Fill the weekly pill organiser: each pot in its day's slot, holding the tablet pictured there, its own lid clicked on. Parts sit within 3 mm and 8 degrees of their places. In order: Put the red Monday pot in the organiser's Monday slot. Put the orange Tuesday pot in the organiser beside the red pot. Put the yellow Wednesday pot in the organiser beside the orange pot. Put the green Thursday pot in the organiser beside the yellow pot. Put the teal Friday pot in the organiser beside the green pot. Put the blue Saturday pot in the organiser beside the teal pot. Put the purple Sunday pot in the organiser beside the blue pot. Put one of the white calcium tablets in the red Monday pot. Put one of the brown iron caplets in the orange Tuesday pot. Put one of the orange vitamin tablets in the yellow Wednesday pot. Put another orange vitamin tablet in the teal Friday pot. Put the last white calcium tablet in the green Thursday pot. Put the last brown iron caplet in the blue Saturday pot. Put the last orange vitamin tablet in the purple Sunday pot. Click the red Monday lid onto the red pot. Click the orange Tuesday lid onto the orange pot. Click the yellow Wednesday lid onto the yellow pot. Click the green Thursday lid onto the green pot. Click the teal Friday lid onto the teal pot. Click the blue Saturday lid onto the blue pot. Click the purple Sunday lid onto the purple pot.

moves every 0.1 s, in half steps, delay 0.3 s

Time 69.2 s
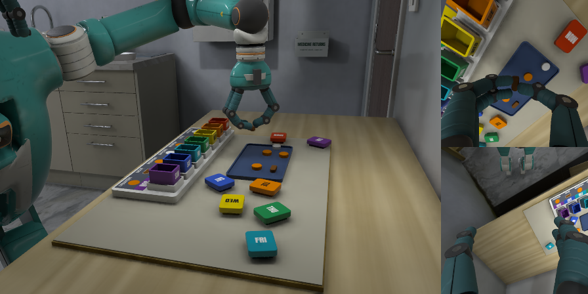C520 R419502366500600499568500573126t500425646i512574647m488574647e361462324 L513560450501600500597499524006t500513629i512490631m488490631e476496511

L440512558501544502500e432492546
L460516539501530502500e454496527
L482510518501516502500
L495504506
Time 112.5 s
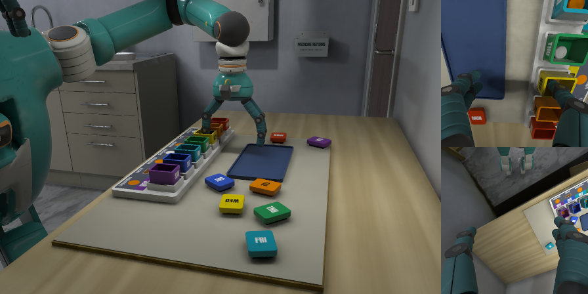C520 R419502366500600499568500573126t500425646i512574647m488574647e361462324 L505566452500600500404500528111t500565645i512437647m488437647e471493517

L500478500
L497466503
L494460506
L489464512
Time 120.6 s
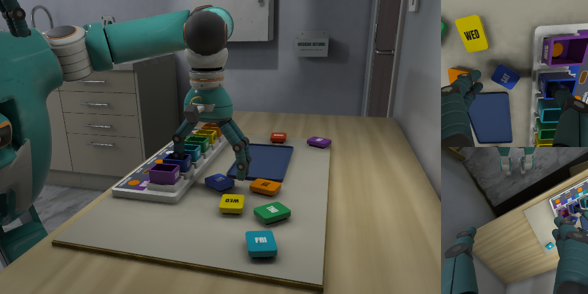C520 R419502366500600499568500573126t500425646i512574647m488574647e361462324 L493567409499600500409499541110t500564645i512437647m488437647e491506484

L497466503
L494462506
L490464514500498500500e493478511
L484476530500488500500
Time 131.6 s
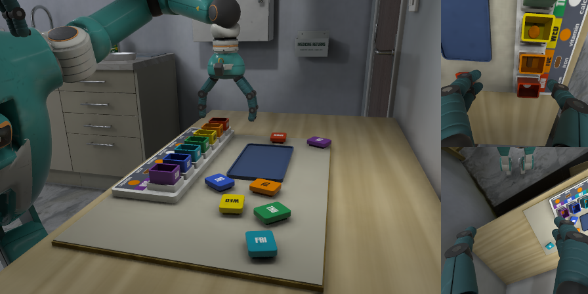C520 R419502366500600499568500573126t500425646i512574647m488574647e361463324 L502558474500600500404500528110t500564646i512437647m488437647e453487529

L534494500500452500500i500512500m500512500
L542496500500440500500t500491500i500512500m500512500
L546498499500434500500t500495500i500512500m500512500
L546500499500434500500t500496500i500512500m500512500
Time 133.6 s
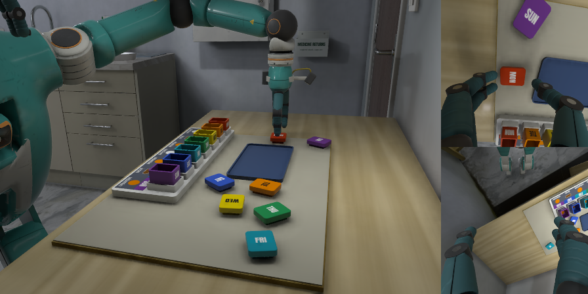C520 R419502366500600499568500573126t500425646i512574647m488574647e361463324 L534566473500600500478500402058t500538646i512463647m488463647e473495515

L497526505
L499530502
L501524502
L500514500
hold
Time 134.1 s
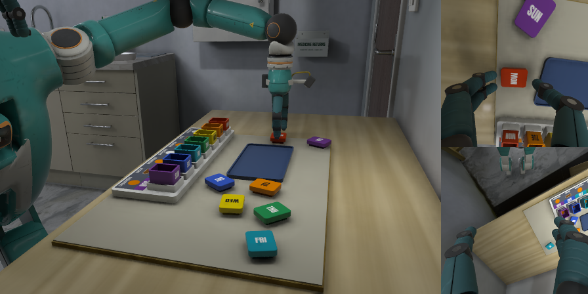C520 R419502366500600499568500573126t500425646i512574647m488574647e361463324 L534569474500600500478500402059t500539646i512463647m488463647e473495515

hold
hold
Lt500495500i500505500m500505500
hold
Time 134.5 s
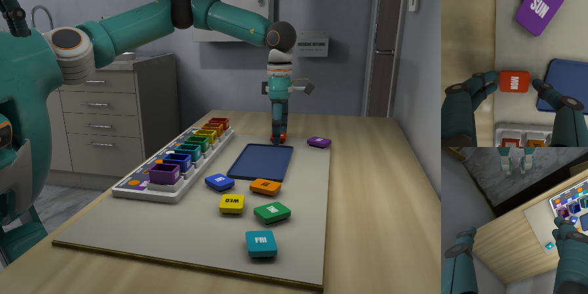C520 R419502366500600499568500573126t500425646i512574647m488574647e361463324 L534572474500600500478500402059t500539646i512463647m488463647e474496515

Lt500495500i500505500m500505500
Lt500495500i500505500m500505500
Lt500495500i500505500m500505500
Lt500495500i500505500m500505500
Lt500496499i500503499m500503499
Lt500487497i500509498m500509498
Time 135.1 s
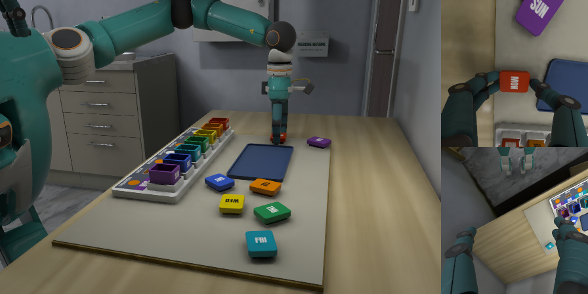C520 R419502366500600499568500573126t500425646i512574647m488574647e361463324 L534572474500600500478500402049t500534646i512468647m488468647e474496515

Lt500478493i500516496m500516496
Lt500475491i500519495m500518495
L500488500t500475492i500520495m500520495
L500466500t500476492
L492444502500490500500
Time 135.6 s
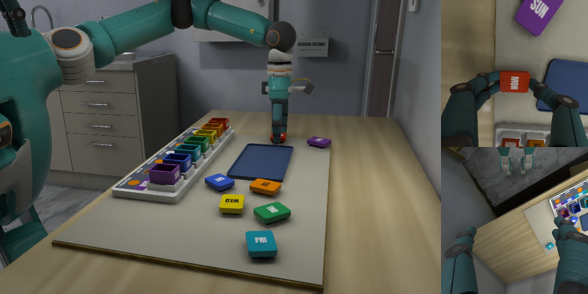C520 R419502366500600499568500573126t500425646i512574647m488574647e361463324 L534572474500600500478500402043t500530645i512470647m488470646e474496515

L477430507500476500500
L463438509500458500500e468482526
L451462511501444502500
L445486512501436502500
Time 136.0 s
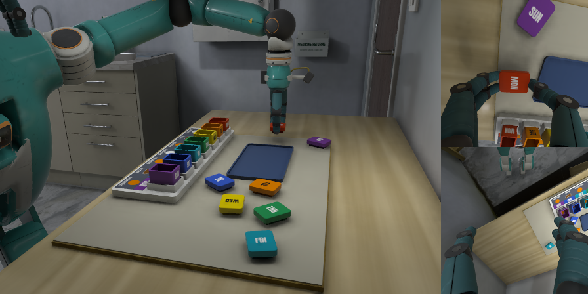C520 R419502366500600499568500573126t500425646i512574647m488574647e361463324 L532564475500600500483500401043t500530645i512470647m488470646e472494515

L442498516501432502500
L443500513501432502500
L443500513501432502500
L443500513500434500500
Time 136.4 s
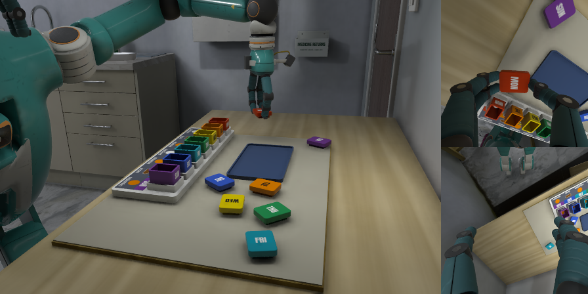C520 R419502366500600499568500573126t500425646i512574647m488574647e361462324 L522556477500600500525500403043t500530645i512470647m488470646e464490521

L443500513500434500500e452480521
L441500514499432502500e453482518
L443500513499432502500e452480515
L451500511501440502500e457480511
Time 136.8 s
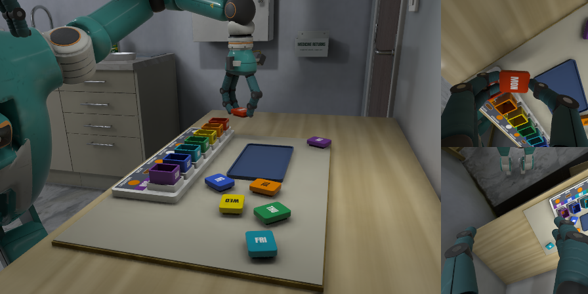C520 R419502366500600499568500573126t500425646i512574647m488574647e361462324 L510556480501600500568500426043t500530645i512470647m488470646e454484526

L462500507501456502500
L476500505501474502500
L490500503500488500500
hold
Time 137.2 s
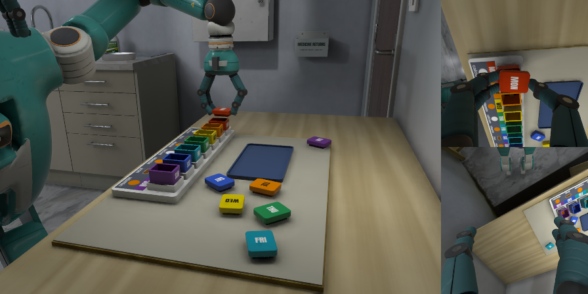C520 R419502366500600499568500573126t500425646i512574647m488574647e361462324 L498556483500600500593500464043t500530645i512470647m488470646e444480530

hold
L501506498
L501512498
L502516499
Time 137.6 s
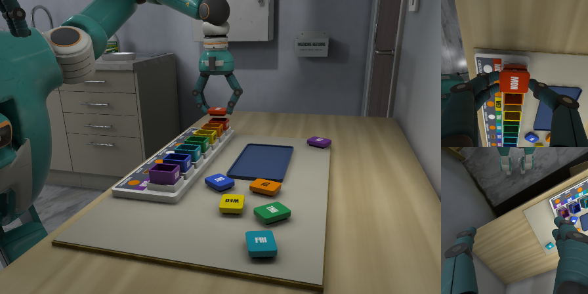C520 R419502366500600499568500573126t500425646i512574647m488574647e361462324 L496556483500600500596500472043t500530645i512470647m488470646e441479530

L500518500
L500520500
L500524500
L500524500
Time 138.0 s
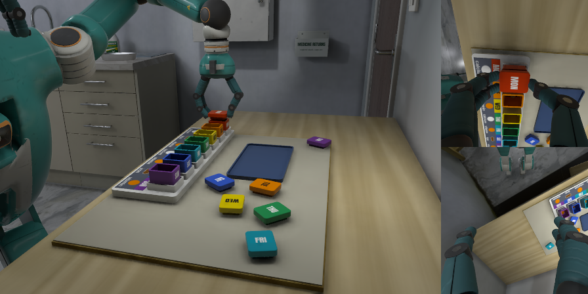C520 R419502366500600499568500573126t500425646i512574647m488574647e361462324 L496559483500600500596500472043t500530645i512470647m488470646e442479530

L500530500
L500530500
L501528502
hold
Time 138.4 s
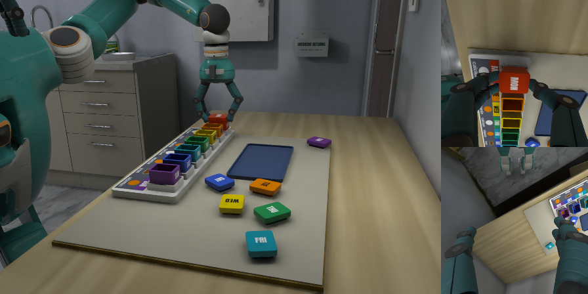C520 R418502366500600499568500573126t500425646i512574647m488574647e361462324 L496561483501600500596499472043t500530645i512470646m488470646e443479529

hold
L501518502t500488497i500510498m500510498
L501510502t500500501i500501500m500501500
L501506502t500501500i500499500m500499500
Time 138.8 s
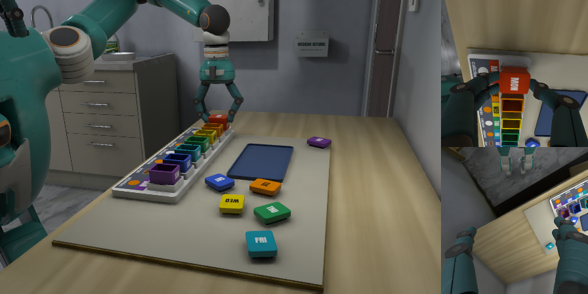C520 R418502366500600499568500573126t500425646i512574647m488574647e361462324 L496562483501600500596499472043t500530645i512470646m488470646e444479529

L500504500t500502500i500498500m500498500
L500502500t500503499i500497500m500497500
L500498500t500506500i500494500m500494500
L500488500t500506501
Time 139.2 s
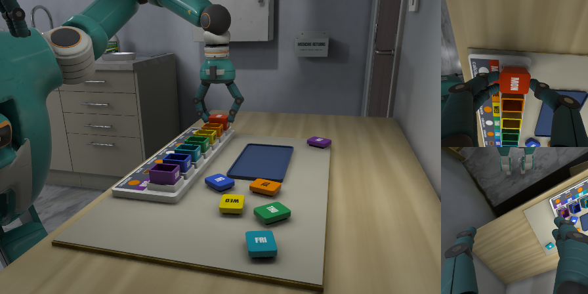C520 R419502366500600499568500573126t500425646i512574647m488574647e361462324 L496562483500600500596500472046t500532645i512469646m488469646e444479529

L499480498t500504501i500496501m500496501
L503468489
L508462472500502500500e516510499
L517468438500506500500
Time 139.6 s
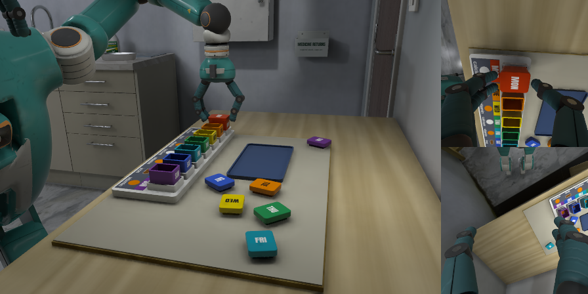C520 R419502366500600499568500573126t500425646i512574647m488574647e361462324 L496560483500600500596500472057t500538645i512464646m488464646e443479529

L526482408500510500500
L530492393501510502500
L529498391501510502500
L528500393500510500500
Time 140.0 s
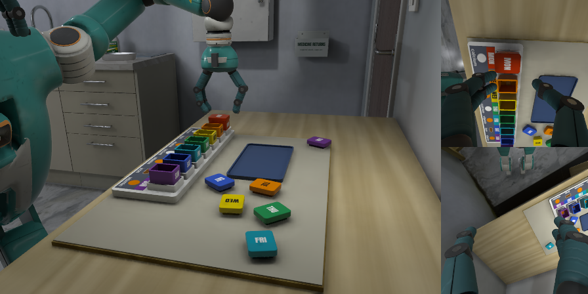C520 R419502367500600499568500573126t500425646i512574647m488574647e361462324 L499553473501600500595499469059t500539645i512462647m488462647e447480528

L528500393499510498500
L528500393499510498500
L529500391500510500500
L529500391500510500500e568552402
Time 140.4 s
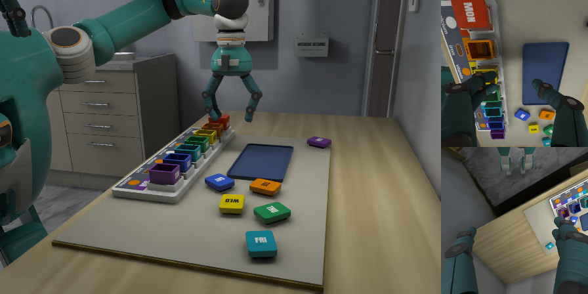C520 R419502366500600499568500573126t500425646i512574647m488574647e361462324 L505553450500600501593500462059t500539645i512462647m488462647e468490517

L529500391500512500500e556540395
L527500391499512498500e546534396
L527508396499510498500e534536398
L526530406499508498500e523534409
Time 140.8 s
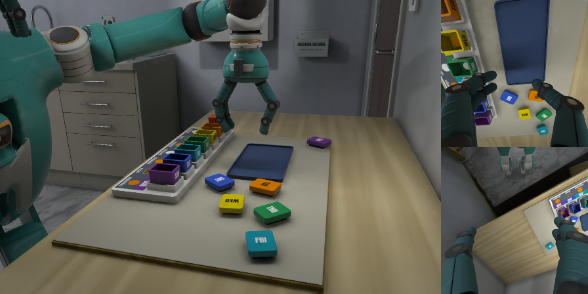C520 R419502366500600499568501573126t500425646i512574647m488574647e361462324 L512553427500600500590501456059t500539645i512462647m488462647e486503499

L520554423500506500500
L511558455
L504552486499502498500
L502530501
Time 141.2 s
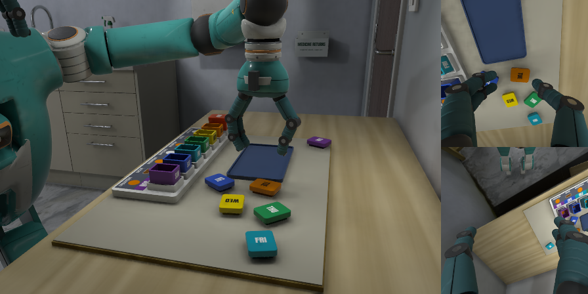C520 R419502366500600499568500573126t500425646i512574647m488574647e361463324 L517557405500600500586500449059t500539645i512462647m488462647e493511476

hold
L500500500
hold
L500502500
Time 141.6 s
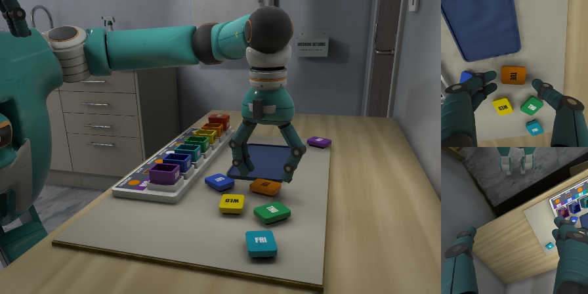C520 R419502367500600499568500573126t500425646i512574647m488574647e361462324 L518566402500600500586500448059t500539645i512462647m488462647e494515471

L500514500
L500528500
L500532500
L500526500
L500514500
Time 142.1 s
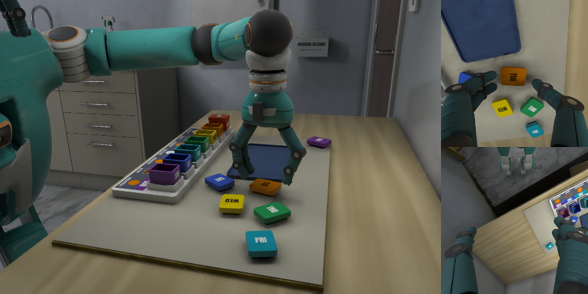C520 R419502366500600499568500573126t500425646i512574647m488574647e361462324 L518568402500600500586500448059t500539645i512462647m488462647e494516471

hold
hold
hold
Lt500495500i500505500m500505500
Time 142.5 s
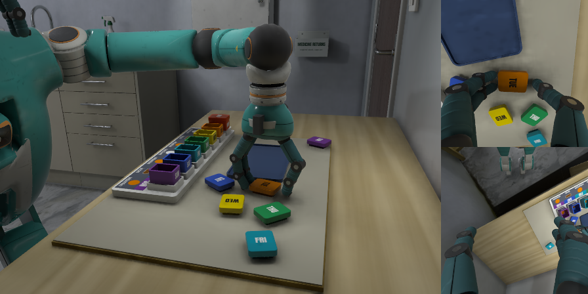C520 R419502366500600499568500573126t500425646i512574647m488574647e361462324 L518572402500600500585500448059t500539645i512462647m488462647e494518472

hold
Lt500495500i500505500m500505500
Lt500495500i500505500m500505500
Lt500495500i500505500m500505500
Lt500495500i500506500m500506500
Lt500496499i500503499m500503499
Lt500487496i500510497m500510497
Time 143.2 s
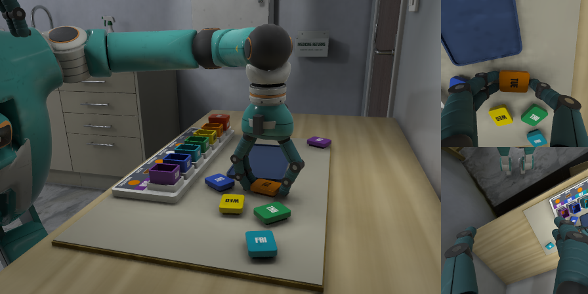C520 R419502366500600499568500573126t500425646i512574647m488574647e361462324 L518572402500600500585500448049t500533646i512467647m488467647e494518472

Lt500478493i500516495m500516495
Lt500475492i500518495m500519495
L500488500i500519495m500519495
L498462501
L493438512t500476492
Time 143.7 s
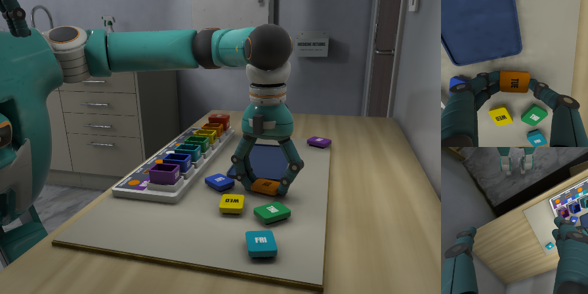C520 R419502366500600499568500573126t500425646i512574647m488574647e361462324 L518572402500600500586500448043t500531645i512470646m488470646e494518472

L484426538500496500500
L476438566500492500500
L467464590499490502500
L462488602501490502500
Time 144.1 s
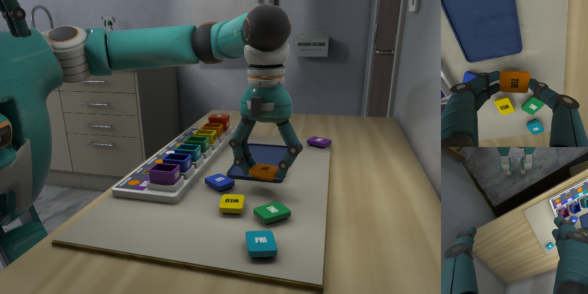C520 R419502366500600499568500573126t500425646i512574647m488574647e361462324 L517563404500600500586500448043t500530645i512470646m488470646e494515472

L461498604501488502500
L461500604501488502500
L461502604500488500500
L461502604500488500500
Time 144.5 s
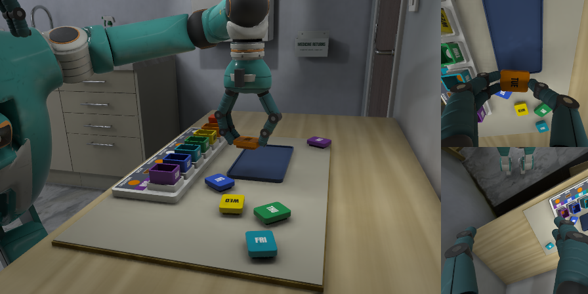C520 R419502367500600499568500573126t500425646i512574647m488574647e361462324 L510556423501600500589499455043t500530645i512470646m488470646e490508491

L461500604501488502500
L461500604501488502500e402430570
L461500604501488502500e395438561
L465500592498490501500e405452546
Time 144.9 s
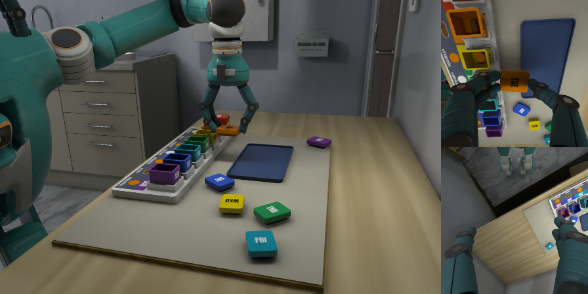C520 R419502366500600499568500573126t500425646i512574647m488574647e361462324 L502556445501600500593499463043t500530645i512470646m488470646e475495512

L473500571500492500500
L485500540
L495502516
hold
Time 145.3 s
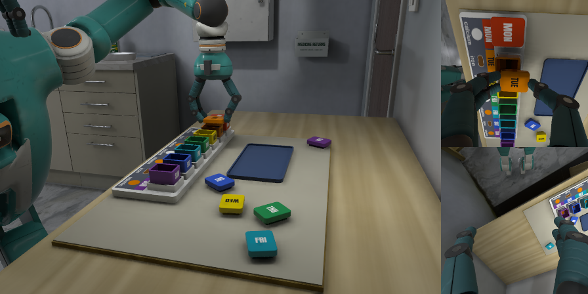C520 R419502367500600499568500573126t500425646i512574647m488574647e361462324 L494556466500600499596499471043t500530645i512470646m488470646e454482525

hold
hold
L500504500500496500500
L500508500
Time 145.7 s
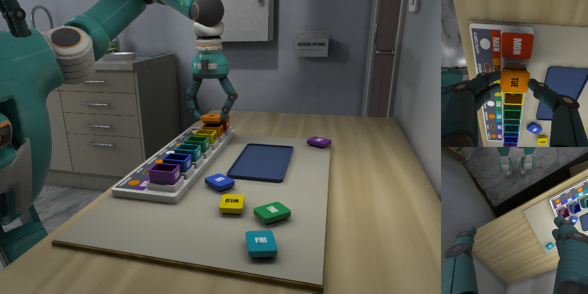C520 R419502366500600499568500573126t500425646i512574647m488574647e361462324 L492556469500600500596500472043t500530645i512470646m488470646e448479527

L500512500
L500516500
L500520500
L500524500
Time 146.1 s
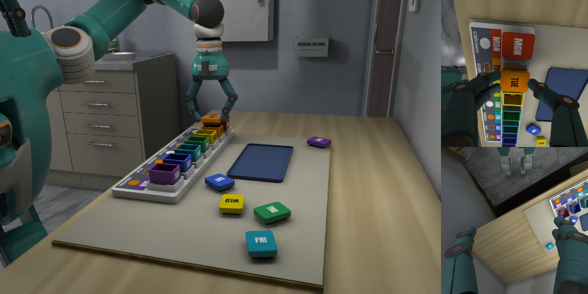C520 R419502366500600499568500573126t500425646i512574647m488574647e361462324 L492557469500600500596500473043t500530645i512470646m488470646e449479527

L500526500
L501532502501498502500
L501532502
L501530502501500502500
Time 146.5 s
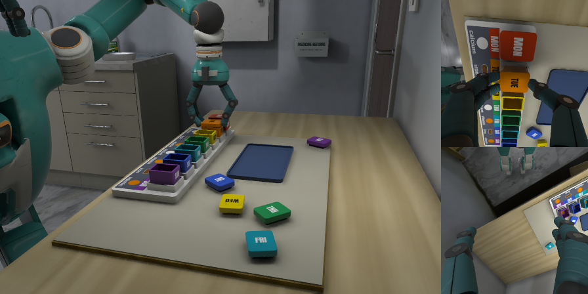C520 R419502366500600499568500573126t500425646i512574647m488574647e361462324 L492560469501600500596499473043t500530645i512470646m488470646e450479526

hold
hold
hold
hold
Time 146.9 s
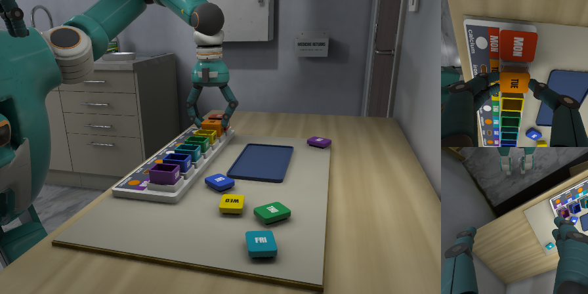C520 R418502366500600499568500573126t500425646i512574647m488574647e361462324 L493561469501600500597499474043t500530644i512470645m488470645e450479526

hold
hold
hold
hold
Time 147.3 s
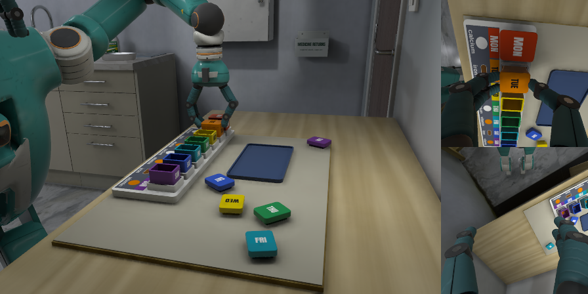C520 R418502366500600499568500573126t500425646i512574647m488574647e361462324 L493561469501600500596499474043t500530644i512471645m488470645e450479526

L501518502t500483496i500513498m500513498
L501510502t500495499i500504500m500504500
L501506502t500501500i500499500m500499500
L501504502t500502500i500498500m500498500
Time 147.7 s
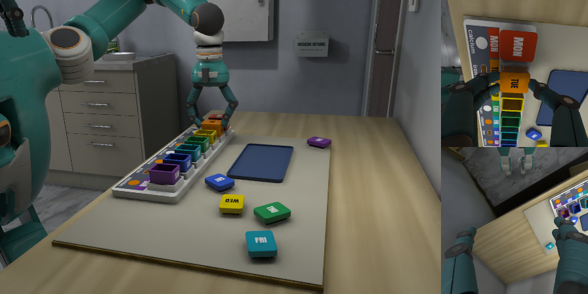C520 R418502366500600499568500573126t500425646i512574647m488574647e361462324 L493561469501600500596499474043t500530644i512471645m488470645e450479526

Lt500503500i500497500m500497500
L500500500t500504500i500496500m500496500
L500490500t500506501i500495501m500495501
L499480496500502500500
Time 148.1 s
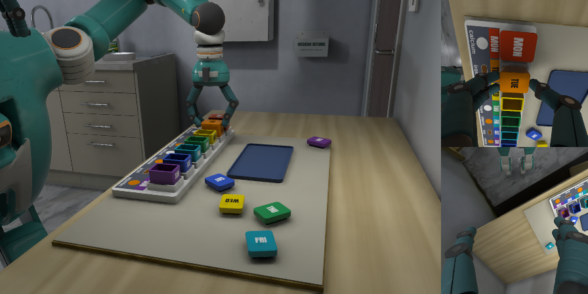C520 R419502366500600499568500573126t500425646i512574647m488574647e361462324 L493561470500600500596500474047t500533645i512468645m488468646e450479526

L501472483500508500500
L505470463500518500500
L509476433500534500500m500499500
L511486405500548500500i500499500
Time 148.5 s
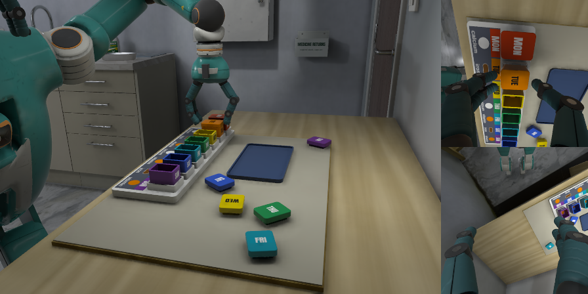C520 R419502366500600499568500573126t500425646i512574647m488574647e361462324 L492558469500600500596500473057t500538645i512464646m488464647e449479526

L514494393500554500500
L513498392500554500500
L513500392500554500500
L513500392499554498500
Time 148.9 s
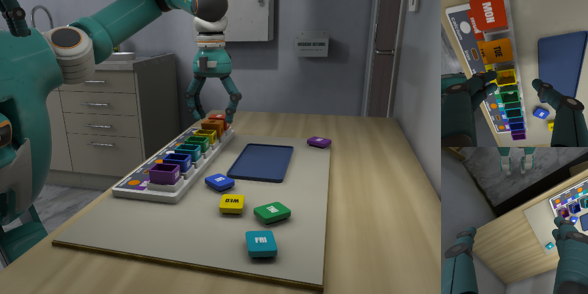C520 R419502366500600499568500573126t500425646i512574647m488574647e361462324 L494554453500600500585500447059t500539646i512463646m488463647e461485522

L513500392499554498500e572558401
L513500392500554500500e560548394
L513498392500556500500
L514500393499554498500
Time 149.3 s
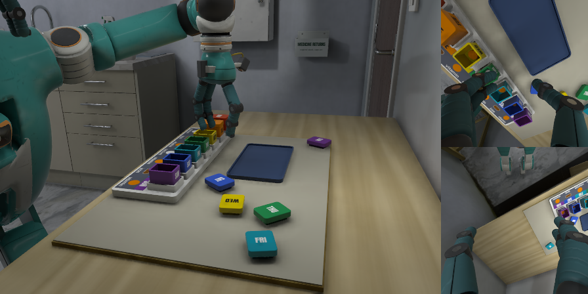C520 R419502367500600499568500573126t500425646i512574647m488574647e361462324 L497554430500600500557500418059t500539646i512463646m488463647e482500505

L513502392499554498500
L512510394499554498500
L511530405500548500500
L509548420498540501500
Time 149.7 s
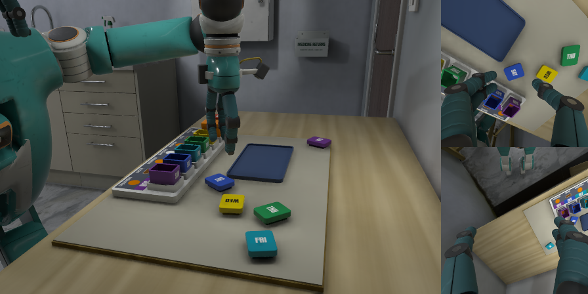C520 R419502366500600499568500573126t500425646i512574647m488574647e361463324 L500554406500600500520500402059t500539646i512463646m488463647e492510481

L504554453498524499500
L502548485
L501530502
L501510502
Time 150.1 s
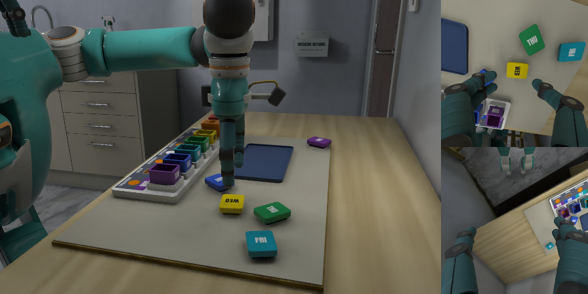C520 R419502366500600499568500573126t500425646i512574647m488574647e361463324 L502561387499600500487500401059t500539646i512463646m488463647e494516460

hold
hold
hold
L499516502
L499530502
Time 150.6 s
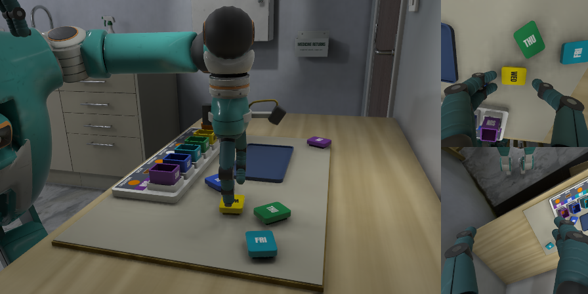C520 R419502366500600499568500573126t500425646i512574647m488574647e361463324 L503566387500600500486500401059t500539646i512463646m488463647e494519459

L499534502
L500526500
L500516500
hold
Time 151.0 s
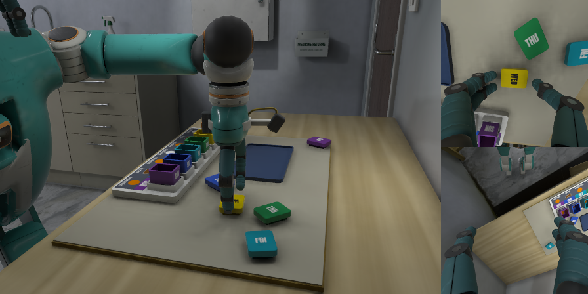C520 R419502366500600499568500573126t500425646i512574647m488574647e361463324 L502570387500600500486500401059t500539646i512463646m488463647e494520460

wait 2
Lt500495500i500505500m500505500
hold
Lt500495500m500505500
Lt500495500i500505500m500505500
